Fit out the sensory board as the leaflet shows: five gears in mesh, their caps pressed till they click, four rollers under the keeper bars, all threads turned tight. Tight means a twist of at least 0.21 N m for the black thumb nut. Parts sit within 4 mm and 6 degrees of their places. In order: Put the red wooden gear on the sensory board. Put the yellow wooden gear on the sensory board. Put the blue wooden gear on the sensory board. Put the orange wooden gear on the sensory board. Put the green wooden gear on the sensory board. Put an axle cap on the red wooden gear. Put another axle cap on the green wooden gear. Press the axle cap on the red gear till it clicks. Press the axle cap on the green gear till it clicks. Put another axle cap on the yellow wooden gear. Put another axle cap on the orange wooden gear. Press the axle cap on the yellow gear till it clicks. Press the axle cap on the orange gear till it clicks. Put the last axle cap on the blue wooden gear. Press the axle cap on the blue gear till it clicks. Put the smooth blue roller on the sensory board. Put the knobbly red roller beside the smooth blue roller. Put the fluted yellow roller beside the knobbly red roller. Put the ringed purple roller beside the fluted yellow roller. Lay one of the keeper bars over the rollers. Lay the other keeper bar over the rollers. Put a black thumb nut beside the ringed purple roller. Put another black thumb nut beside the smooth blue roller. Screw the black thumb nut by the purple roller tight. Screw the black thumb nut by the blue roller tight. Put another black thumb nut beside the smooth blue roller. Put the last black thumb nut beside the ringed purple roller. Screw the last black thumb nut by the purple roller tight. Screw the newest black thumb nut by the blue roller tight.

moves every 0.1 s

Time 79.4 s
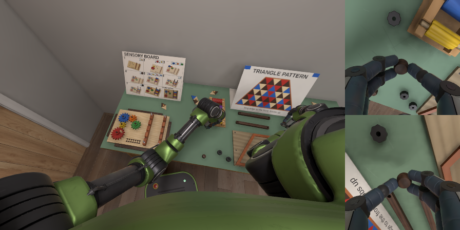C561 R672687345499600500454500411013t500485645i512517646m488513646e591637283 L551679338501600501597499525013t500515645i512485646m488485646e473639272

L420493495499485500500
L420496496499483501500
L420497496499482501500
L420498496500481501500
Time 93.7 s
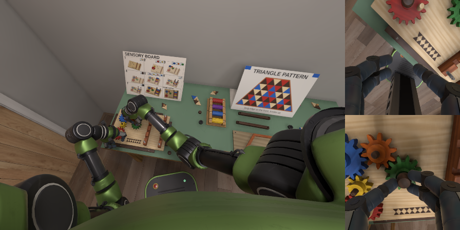C561 R437690347500600497599499484014t500485645i512517646m488514646e518641287 L423674310501600500587500550031t500525645i512477646m488476647e446651231

Rt500499500i500501500m500501500
Rt500498500i500502500m500502500
Rt500497500i500503500m500504500
Rt500496500i500504500m500504500
hold
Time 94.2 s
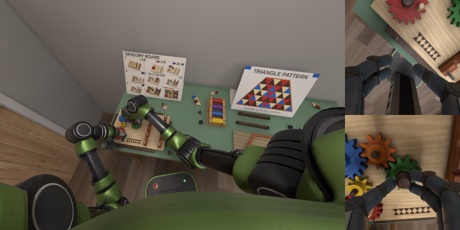C561 R437690347500600497599499484020t500481645i512520646m488517646e518641287 L423674310501600500587500550031t500525645i512477646m488476647e446651231

Rt500497500i500501500m500504500
hold
R501497500502500501500i500500501
R502494501503500501500t500499500
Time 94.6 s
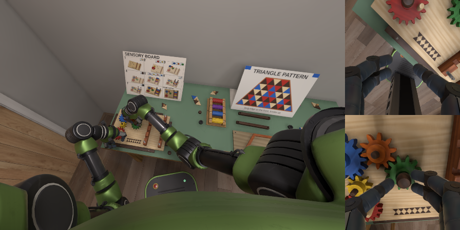C561 R437690347500600497599499484025t500479645i512521646m488520647e518641287 L423674310501600500587500550031t500525645i512477646m488476647e446651231

R501489501
R501485500502500500500
R500486500
R500488499t500504500i500495500m500496500
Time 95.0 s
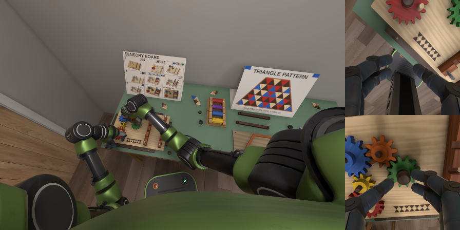C561 R437686347500600500599500484026t500478645i512521647m488521647e518641286 L423674310501600500587500550031t500525645i512477646m488476647e445651231

R501492499t500505500m500495500
R501495499i500494500
Rt500505500i500494500m500495500
R501500500t500505500i500494500m500495500
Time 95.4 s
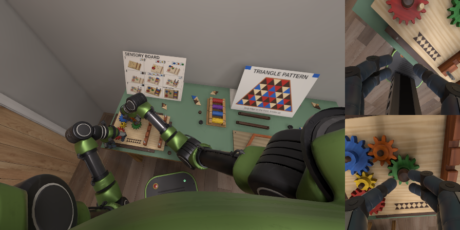C561 R437685347500600500599500484016t500483645i512516647m488516647e518641286 L423674310501600500587500550031t500525645i512477646m488476647e446651231

R501502500t500505500i500494500m500495500
R501504499t500505500i500494500m500495500
R501506499t500505500i500494500m500495500
R501509499t500505500i500494500m500495500
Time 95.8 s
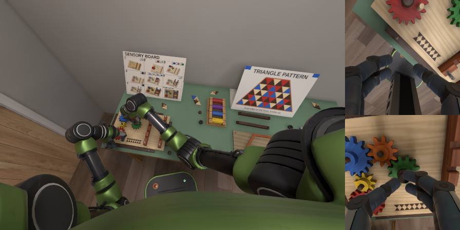C561 R437686347500600500599500484004t500489645i512509647m488510647e518641286 L423674310501600500587500550031t500525645i512477646m488476647e446651231

R501510499t500505500m500495500
R501511499t500501500i500499500m500499500
R501511499t500506497i500493497m500494498 L501500500
Rt500514493i500487495m500488495
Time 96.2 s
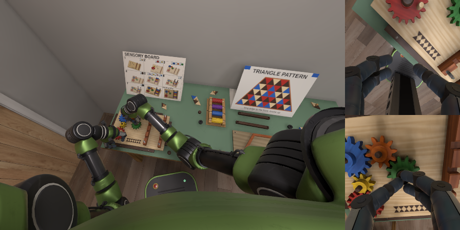C561 R437687348500600500599500484000t500492645i512506646m488508646e517641287 L423674310500600500587500550031t500525645i512477646m488476647e445651232

Rt500513494i500489496m500489496
Rt500508496i500494498m500492498
Rt500504498i500499500m500494499
hold
hold
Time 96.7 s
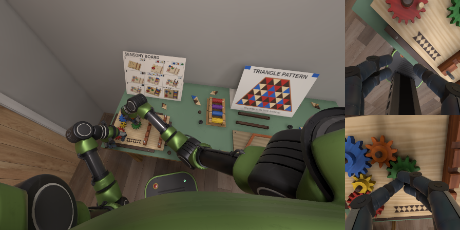C561 R437687348500600500599500484000t500493645i512501645m488508646e517641287 L423674311501600500587500550031t500525645i512477646m488476647e445651232

hold
L499500501
hold
L499500501
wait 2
R501495499
R506480498500501500500
R525469495500502500500
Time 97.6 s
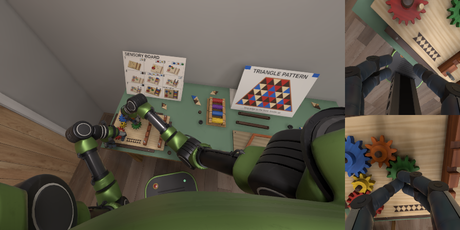C561 R438685347500600500599500484000t500494644i512502646m488505645e518641287 L423674310501600500587500550031t500525645i512477646m488476647e445651231

R548464491500504500500i500499499 L503499499
R569473487500506500500t500498500i500504500m500504500 L516498496501503501500
R580483485500508500500t500489501i500514501m500513501 L531498495501506501500
R584492485500509500500t500482501i500518501m500515501 L549499494500511500500
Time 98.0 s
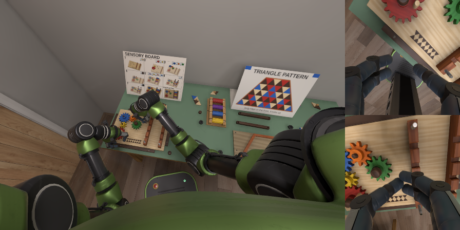C561 R457676344499600500597501478000t500492644i512506646m488507645e530646279 L427674310500600500588500547031t500525645i512477646m488476647e446651229

R584496486500509499500t500484501i500518501m500516501 L562500493500515500500
R584497486500510499500 L570500492500520500500
R584498486500511499500 L575500491500523499500
R584499485499511499500 L576500491500526499500
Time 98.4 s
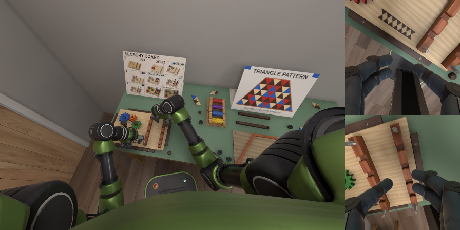C561 R484675340499600501594501467030t500476645i512523647m488522646e544651266 L449674308499600500596501528031t500525645i512477646m488476647e443650223

R584499485499511499500 L577500491500527499500
R584500485499511499500 L577500492500529499500
R584500485500512499500 L578499492500530499500
R584500485500512499500 L578499491500531498500
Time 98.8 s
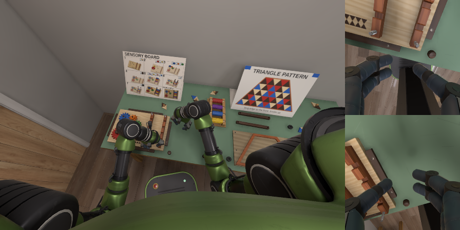C561 R512675335499600500589501455031t500476645i512523647m488523646e552651251 L474674305499600500600501496031t500525645i512477646m488476647e438651229

R584500485500511499500 L577499491500531498500
R583500486500510499500 L577500491500531498500
R583500486500510499500 L577501491500530499500
R583500486500510499500 L577502491500529499500
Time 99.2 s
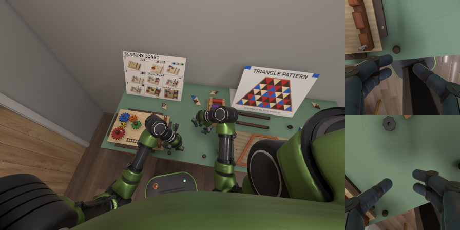C561 R540675331498600500583501444031t500476645i512523647m488523646e548650241 L500674303499600500592501461031t500525645i512477646m488476647e442651242

R584500485500509498500 L577504491499528499500
R582500485500507498500 L577506492499526499500
R579500486499506498500 L576509492499524499500
R568500488499504499500 L571516492500521499500
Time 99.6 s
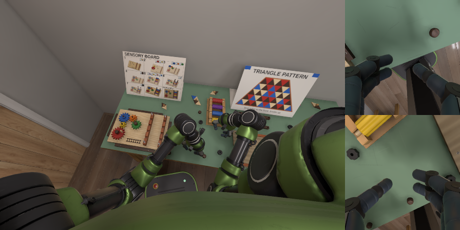C561 R568675326499600500577501436031t500476645i512523647m488523646e542650245 L526676300499600500576501435031t500525645i512477646m488476647e455649254

R555500490 L562524492500517499500
R534499493 L546530494500511499500
R517499495 L531531496
L515523498
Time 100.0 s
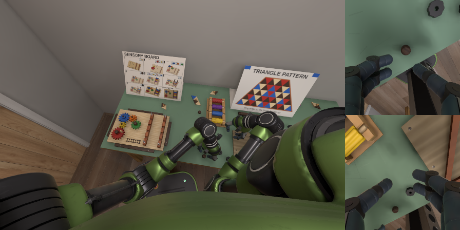C561 R582675324499600500576501435031t500476645i512523647m488523646e543651251 L543685298499600500564500424031t500525645i512477646m488476647e465646259

L506512499
hold
hold
hold
hold
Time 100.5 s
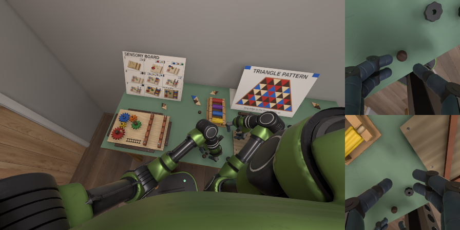C561 R582675323499600500576500435031t500476645i512523647m488523646e544651251 L545688298500600500564500423031t500525645i512477646m488476647e466645259

hold
R498499499 L499499498
R497499499
hold
hold
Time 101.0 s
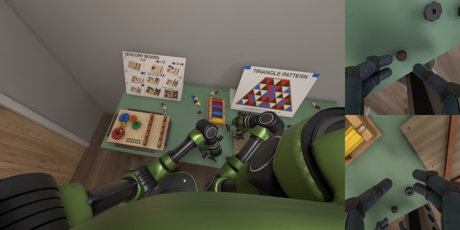C561 R582675323500600500576500435031t500476645i512523647m488523646e544651251 L545688297500600500564500423031t500525645i512477646m488476647e466645259

hold
L498512498
L497525498
L497532497
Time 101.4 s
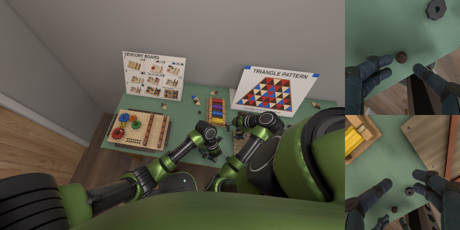C561 R582675323499600500576500435031t500476645i512523647m488523646e544651251 L545693297500600500564500423031t500525645i512477646m488476647e465646259

L498530498501500499500t500496500i500504500m500504500
L499523498t500495500m500505500
L499517499i500504500m500505500
L500509499t500495500i500504500m500505500
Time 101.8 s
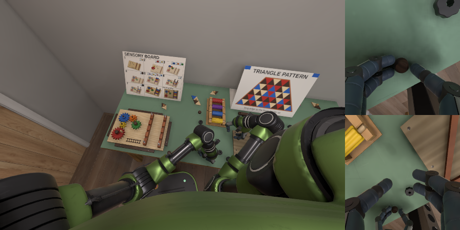C561 R582675323499600500576500435031t500476645i512523647m488523646e544651251 L545701297500600500564500423022t500520645i512481646m488481647e464646258

Lt500495500i500504500m500505500
Li500504500
L499502499t500492497i500506498m500507498
Lt500485494i500511496m500512496
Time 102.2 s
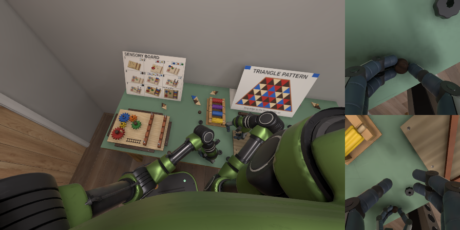C561 R582675324499600500576500435031t500476645i512523647m488523646e544651251 L545701297501600500564500423015t500516645i512484646m488485646e465646258

L498501499t500484493i500512495m500512495
L499496499t500486494m500511496
L499490498t500488495i500511496
L499479498
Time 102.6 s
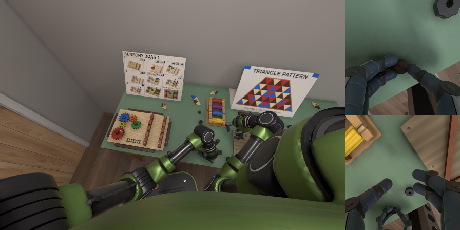C561 R582675323499600500576500435031t500476645i512523647m488523646e544651251 L545700297500600500564500423012t500515644i512484646m488486646e464646258

L499469498m500510497
L499464499
L499465499
L499476500
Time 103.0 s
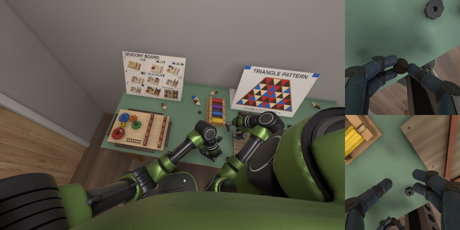C561 R582675323499600500576500435031t500476645i512523647m488523646e544651251 L545689297501600501564500423012t500515644i512484646m488486646e465646258

L499487499t500489496m500509496
Lt500490496
Li500510496
Li500510497m500508497
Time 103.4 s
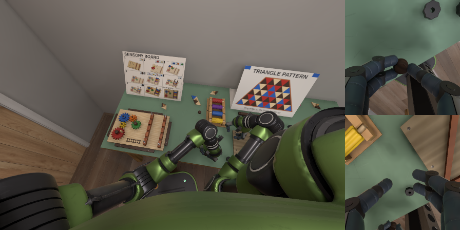C561 R582675323499600500576500435031t500476645i512523647m488523646e544651251 L545687297501600500564500423013t500515644i512485646m488486646e465646258

hold
R495499505500501500500 L493497502500499500500
R487499517500502500500 L480493507500496500500t500491497i500509497m500507498
R475499533500504500500 L461491514500492500500t500494498i500507497m500506498
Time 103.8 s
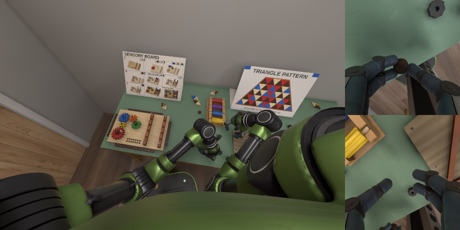C561 R580675327499600499575500434031t500476645i512523647m488523646e544651251 L541685298501600500566500425013t500515644i512484646m488486646e464646258

R464499548501507500500 L444492521500487500500
R456499558501509500500 L431494525500483500500t500493498
R452499563501511500500 L425496527500479500500t500491497i500508497
R451500565501512500500 L423498527500476501500t500490496i500509497m500508497
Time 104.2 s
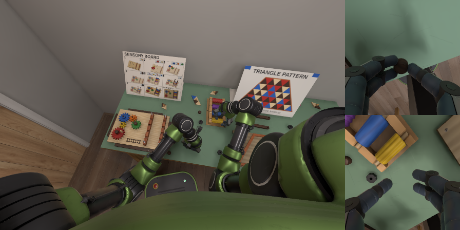C561 R566675346500600499568499426031t500476645i512523647m488523646e549651257 L519683307501600500580499440013t500515645i512485646m488486646e453649254

R452503566501513500500 L423499528500474501500t500489496
R453510563501513500500 L423499528500473501500t500490496
R457521558502511500500 L423499528500471501500
R464530547502509500500 L423499528500470501500
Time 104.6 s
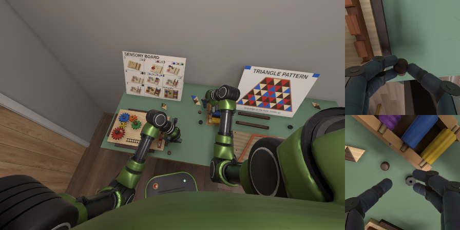C561 R551680367500600499557499418031t500476645i512523647m488523646e551650270 L493683317501600500595499468013t500515644i512484646m488486646e444651246

R474535534 L423500528500470501500
R485530520501503500500 L423500528500470501500
R493519509 L423500528500470501500
L423500529501471501500
